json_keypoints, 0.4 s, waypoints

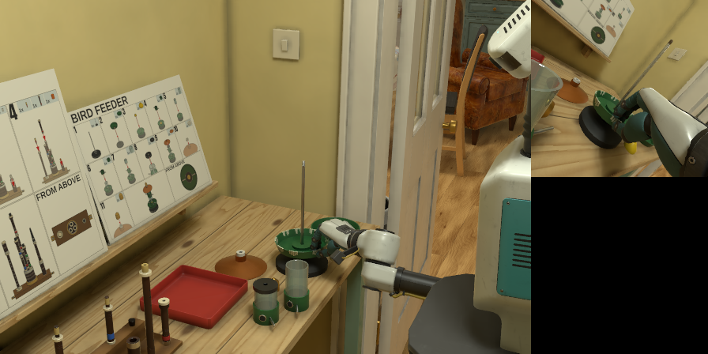R 516 -392 831, 53 -29 -80, 70 -38 60, 0, tips 15 41 123, 24 53 126, 6 54 126, -10 40 60, -21 39 54. Base. Camera -52 1034 1623, 42 -83 -36, -89 -45 0
{"arm": {"points": [452.5, -357.5, 926.7, 509.0, -388.3, 824.9, 523.0, -396.0, 837.0], "thumb": [15.2, 40.6, 123.3], "index": [24.3, 53.5, 126.0], "middle": [6.4, 53.7, 125.5], "ring": [-9.5, 40.0, 59.5], "little": [-21.1, 39.3, 53.9]}, "base": [0.0, 0.0, 0.000]}

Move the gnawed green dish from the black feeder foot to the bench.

{"arm": {"points": [452.7, -357.2, 991.1, 508.9, -388.4, 889.2, 522.8, -396.3, 901.3], "thumb": [21.7, 77.4, 100.4], "index": [17.7, 29.5, 113.4], "middle": [4.0, 32.4, 111.7], "ring": [-9.5, 41.0, 57.0], "little": [-21.1, 40.3, 51.9]}, "base": [-0.1, -0.1, 0.000]}
